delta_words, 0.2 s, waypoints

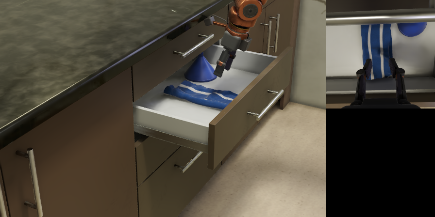R 171 673 1515, -26 95 15, 51 0 86, 46. Camera 779, -1 47 88, 100 2 0

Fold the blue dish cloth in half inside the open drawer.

R right 36 up 33 near 8 tipnear 3 tipright 6 open 32
